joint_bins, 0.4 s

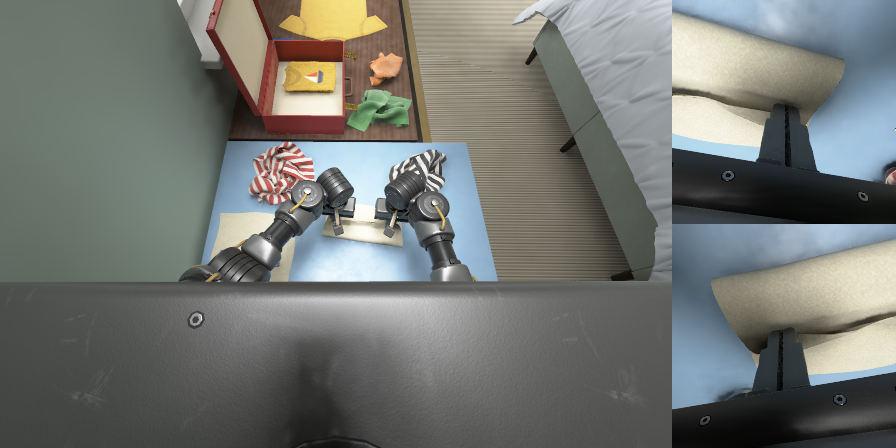R joints 10 -2 -7 82 -33 -92 47, 457 -167 833, 1 0 -100, 12 99 0, 2. L joints 21 -8 -33 65 -22 -83 49, 478 1 834, 7 -1 -100, 13 99 0, 2. Torso joints 945. Base. Head 0 66. Camera 109 0 1617, 41 0 -91, 0 -100 0

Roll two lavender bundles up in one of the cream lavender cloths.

127 126 131 133 127 123 127 5 127 128 130 133 127 124 128 5 128 128 128 128 128 128
